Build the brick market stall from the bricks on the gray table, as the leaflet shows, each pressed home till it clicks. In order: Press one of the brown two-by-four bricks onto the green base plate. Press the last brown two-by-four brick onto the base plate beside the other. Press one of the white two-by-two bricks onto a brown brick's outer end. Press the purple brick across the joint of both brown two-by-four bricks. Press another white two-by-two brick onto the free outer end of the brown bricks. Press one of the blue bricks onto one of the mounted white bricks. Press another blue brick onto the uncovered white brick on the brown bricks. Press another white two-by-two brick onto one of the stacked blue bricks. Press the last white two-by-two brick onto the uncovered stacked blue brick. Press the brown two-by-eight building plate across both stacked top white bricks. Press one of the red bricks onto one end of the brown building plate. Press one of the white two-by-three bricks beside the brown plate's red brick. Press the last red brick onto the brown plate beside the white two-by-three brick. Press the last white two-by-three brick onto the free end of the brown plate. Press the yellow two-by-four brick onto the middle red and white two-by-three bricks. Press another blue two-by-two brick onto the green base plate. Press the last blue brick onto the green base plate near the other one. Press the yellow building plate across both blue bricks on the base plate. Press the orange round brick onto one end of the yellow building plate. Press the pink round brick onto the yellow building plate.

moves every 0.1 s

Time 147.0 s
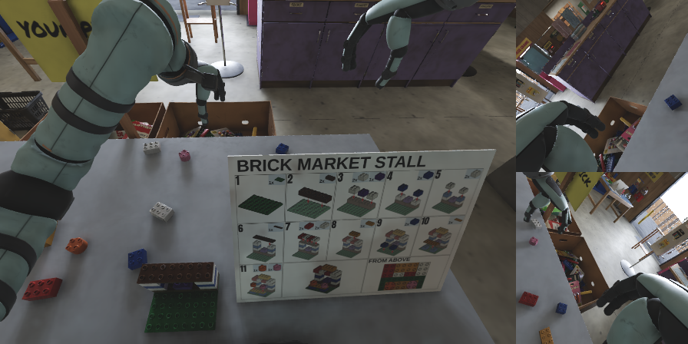C550 R541535333500600500450500587052t513507604i518571605m503571605e607535287 L477561346503600508474508404068t513501605i518421606m504421605e419563289

B515505489
hold
hold
hold
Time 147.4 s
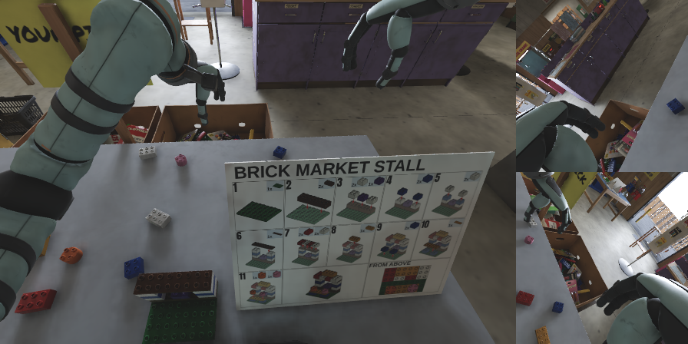C549 R541534333500600500450500587052t513507604i518571605m503571605e607535289 L476560346503600509474509404068t513501605i518421606m504421605e418563290

hold
hold
hold
hold
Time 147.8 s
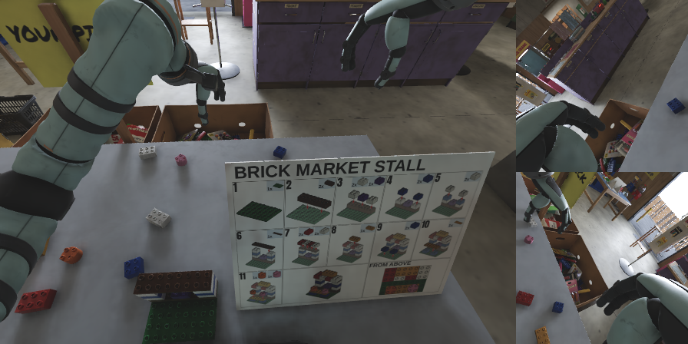C550 R541535334500600500450500587052t513507604i518571605m503571605e606535289 L476561346503600508474508404068t513501605i518421606m504421605e418563290

hold
L510505504
R499499499 L522514511499500500500
L533522514498501501500
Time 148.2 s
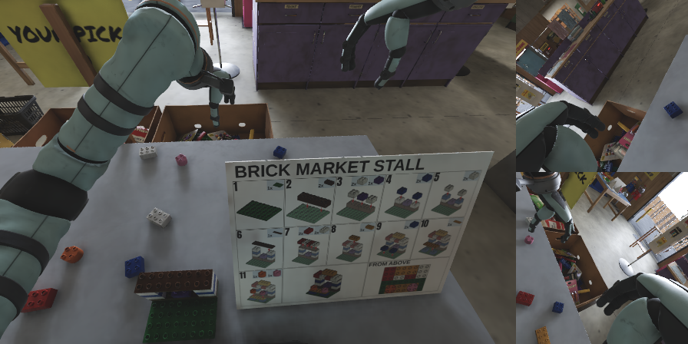C549 R541535334500600500450500587052t513507604i518571605m503571605e606535289 L483565350502600507474507404068t513501605i518421606m504421605e423565291

L540529514498504501500
L541536508498508501500
L537542500498512501500
L528548493498514501500
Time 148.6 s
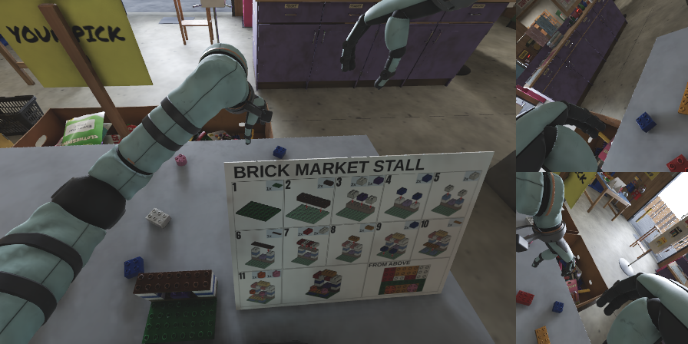C549 R541535334500600500450500587052t513507604i518571605m503571605e606535289 L500583353500600502460502408068t513501605i518421606m504421605e435570292

L519551488499513500500
L510549487499510500500
L503543488499506500500
L500533490500503500500
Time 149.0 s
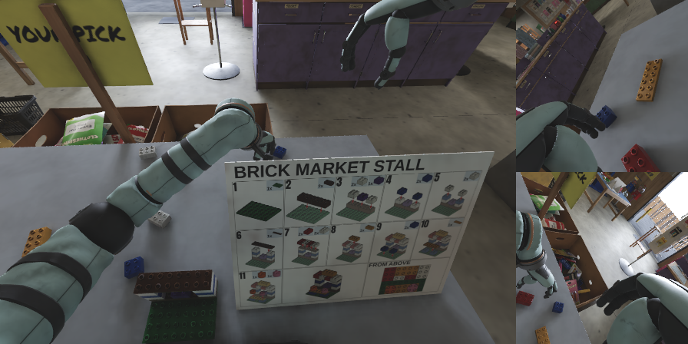C549 R541535334500600500450500587052t513507604i518571605m503571605e606535289 L504604348500600500449500414068t513501605i518421606m504421605e436582287

L499523493
L499512495
hold
hold
hold
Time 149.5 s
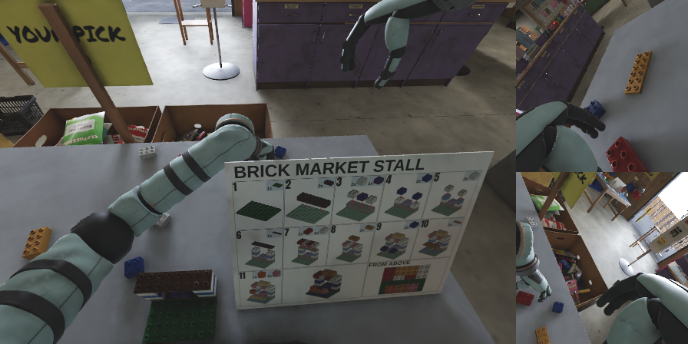C549 R541535334500600500450500587052t513507604i518571605m503571605e606535289 L504609347500600500448500414068t513501605i518421606m504421605e435586285

L499507500t500495500i500504500m500505500
L499514500
L499513499t500495500m500505500
L499508498500500499500t500495500i500504500m500505500
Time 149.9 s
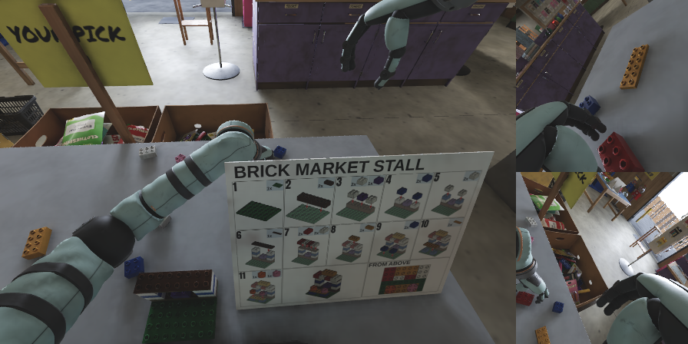C549 R541535334500600500450500587052t513507604i518571605m503571605e606535289 L504614347500600500448500414059t513496605i518424606m504425605e435588283

L499503498t500495500m500505500
L499500499t500496500i500504500m500505500
Lt500496500i500504500m500505500
Lt500496500i500504500m500505500
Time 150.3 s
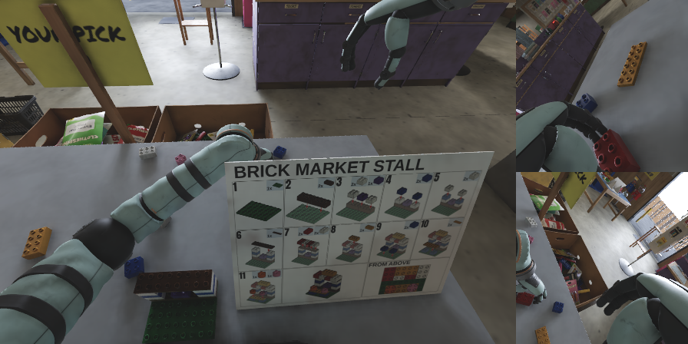C549 R541535334500600500450500587052t513507604i518571605m503571605e606535289 L504615347501600500448500414049t513491605i518429606m504431605e435588283

Lt500496500i500504500m500505500
Lt500501500i500504500m500499500
Li500505500m500499500
Li500502500
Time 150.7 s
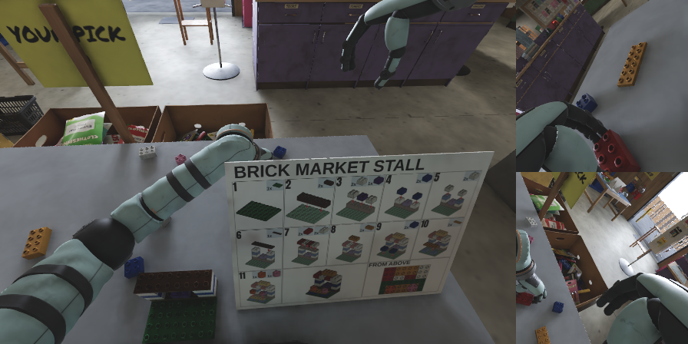C549 R541535334500600500450500587052t513507604i518571605m503571605e606535289 L504615347501600500448500414047t513492605i518433606m504432605e435588283

Lt500489499i500505499m500504499
Lt501477497i500511498m500508499
Lt502471494i499516497m500510498
Li499517497
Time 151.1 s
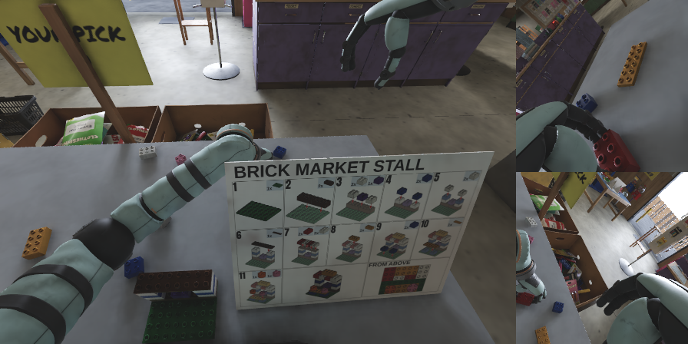C549 R541535334500600500450500587052t513507604i518571605m503571605e606535289 L504615347501600500448500414043t513489605i518434605m504433605e435588283

Lt502472493i499519496m500511497
hold
hold
L499486500
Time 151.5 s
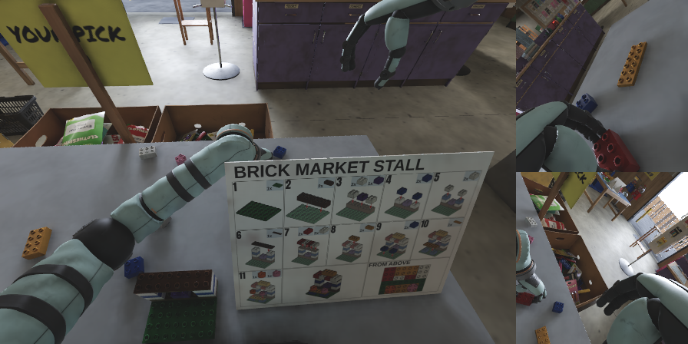C549 R541535334500600500450500587052t513507604i518571605m503571605e606535289 L504615347501600500448500414042t513488605i517434605m503434605e435588283

L498473502
L495464506499499500500
L492456511499497499500
L488452515498496499500
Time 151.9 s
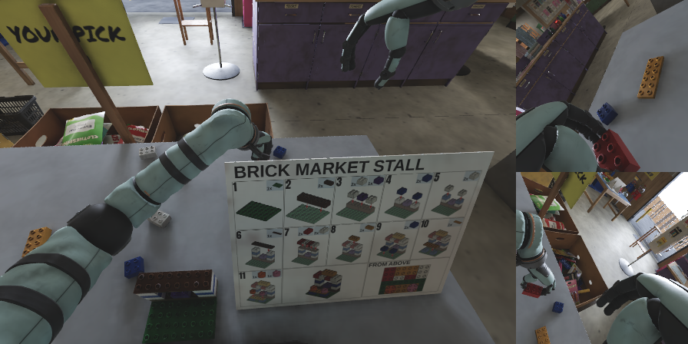C549 R541535334500600500450500587052t513507604i518571605m503571605e606535289 L502601350501600499450500413042t513488605i517434605m503434605e435581287

L485452516497496499500
L482455515497495499500
L480459512497493499500
L478469503497493499500
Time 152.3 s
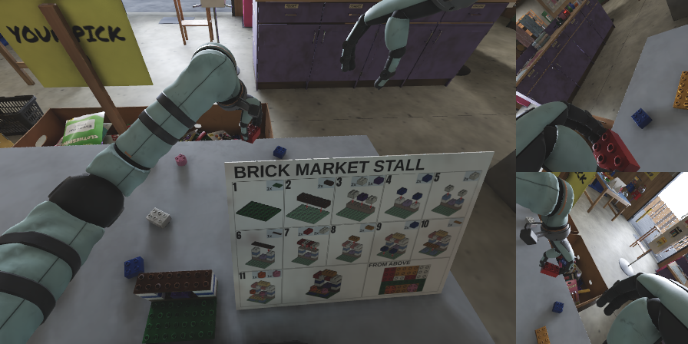C549 R541535334500600500450500587052t513507604i518571605m503571605e606535289 L495581357503600494457496410042t513488605i517434605m503434605e434568292

L479480494497493498500
L486489494
L495496497499499500500
hold
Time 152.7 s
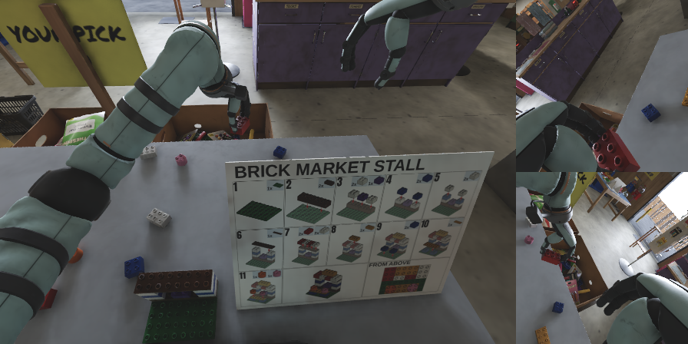C549 R541535334500600500450500587052t513507604i518571605m503571605e606535289 L489576356505600492463494407042t513488605i517434605m503434605e431566293

hold
hold
B499500501
B491501510
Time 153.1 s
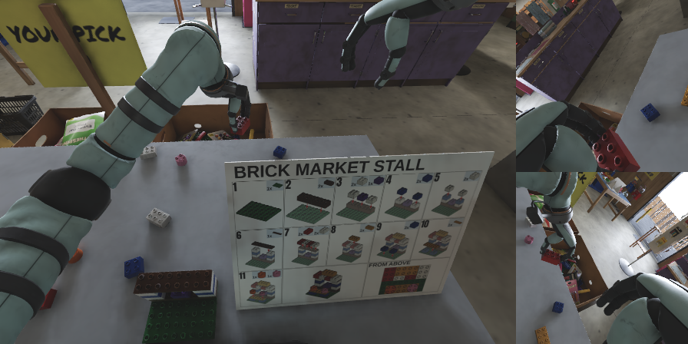C549 R541535334500600500450500587052t513507604i518571605m503571605e606535289 L489576356505599491463494407042t513488605i517434605m503434605e431565292

B477503526
B463504542
B453505553
B449505558
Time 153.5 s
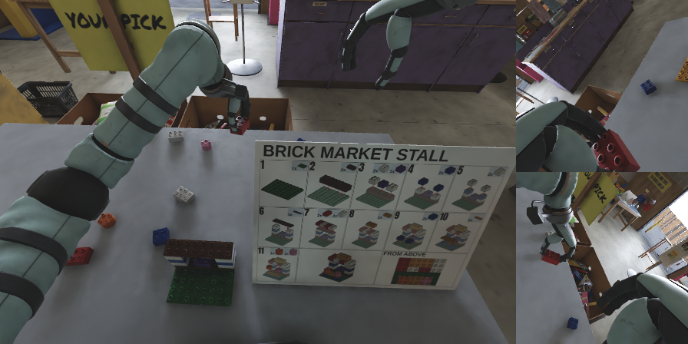C550 R541535333500600500450500587052t513507604i518571605m503571605e607535287 L489576354505599491463494407042t513488605i517434605m503434605e430565291

B451505555
B459504546
B473503531
B489501514
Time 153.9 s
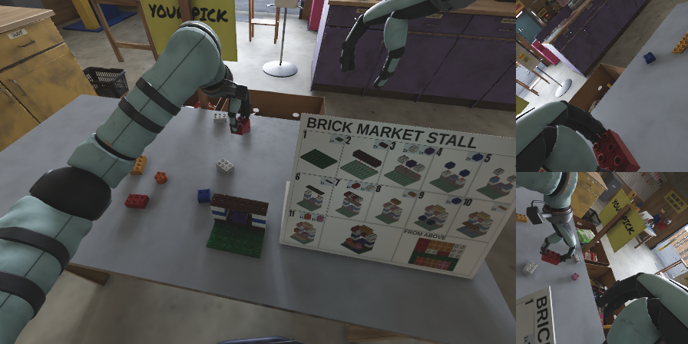C549 R541535335500600500450500587052t513507604i518571605m503571605e607536292 L490576357505600492463495407042t513488605i517434605m503434605e432566295

hold
hold
Lt500472493i500519496
hold
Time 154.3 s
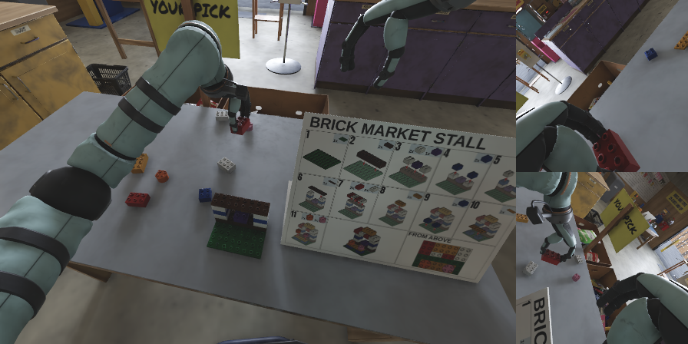C550 R541536334500600499450501587052t513507604i518571605m503571605e606535288 L489577356505599491463493407042t513488605i517434605m503434605e431565291

hold
L499498498
hold
hold
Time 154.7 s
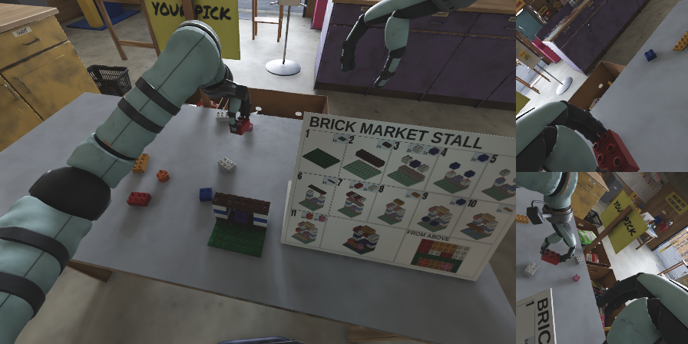C549 R541535334500600500450500587052t513507604i518571605m503571605e606535289 L489576356505600491463494407042t512488605i517434605m503434605e431566293

hold
L493498486499498499500
L486499472498495499500
L483501459497494498500t503472493
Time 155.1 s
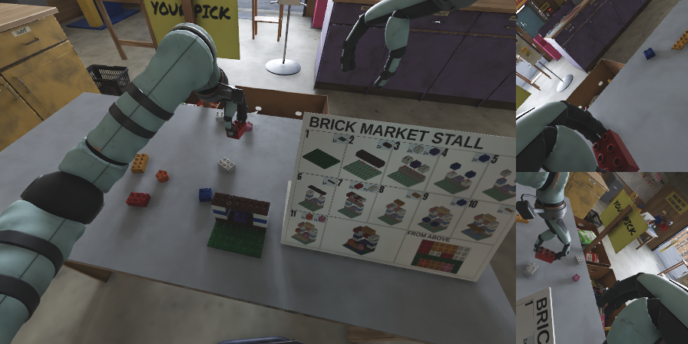C549 R541535334500600500450500587052t513507604i518571605m503571605e606535289 L488576352506599491465493407042t512488605i517434605m503434605e426568291

L483504450496493498500
L484507445496494498500
L486510444496495498500
L489513449496495499500e474508485
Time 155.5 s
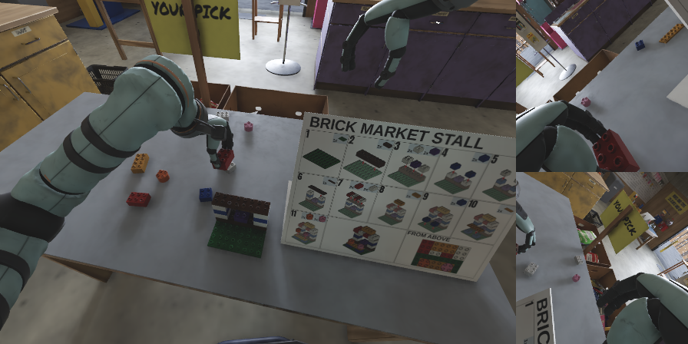C549 R541535334500600500450500587052t513507604i518571605m503571605e606535289 L482579330511599488474491404042t512488605i517434605m503434605e411571284

L492516458496496499500
L495517471
L497516483498499500500
L498510492
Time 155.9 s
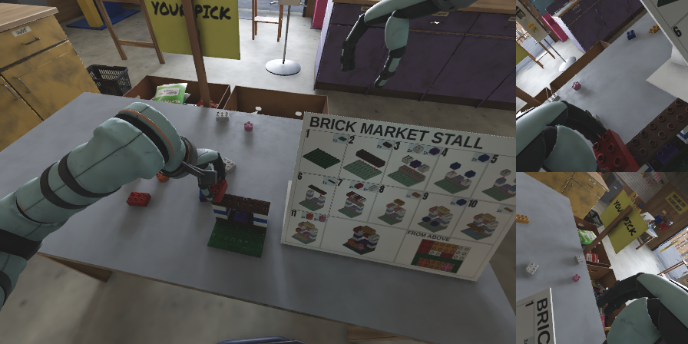C549 R541535334500600500450500587052t513507604i518571605m503571605e606535289 L479588314513598486479488403042t512488605i517434605m503434605e404576279

hold
hold
hold
L500502500499499500500
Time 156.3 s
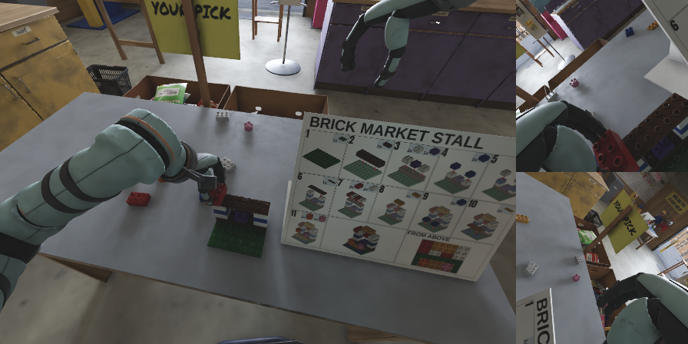C549 R541535334500600500450500587052t513507604i518571605m503571605e606535289 L479589313513598485479487403042t512488605i517434605m503434605e404576278

L501506501
L501505500499499499500
L500502499
L500500498
